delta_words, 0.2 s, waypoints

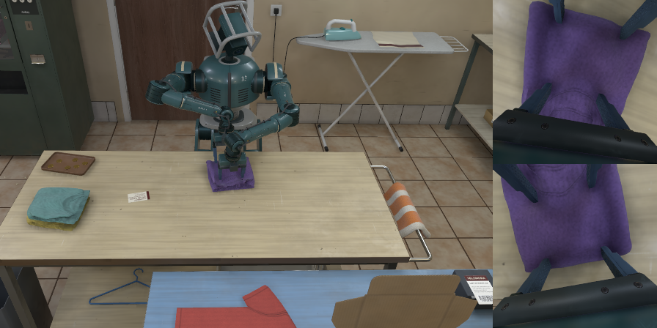R -48 1163 1615, 5 97 -23, -98 0 -20, 95. L -28 1164 1496, -5 97 22, 98 0 19, 85. Base. Camera 2050, 2 59 81, 100 -3 0

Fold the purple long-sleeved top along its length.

R left 10 down 1 near 3 ccw 7 open 1 L right 5 down 1 away 1 ccw 8 B500500500
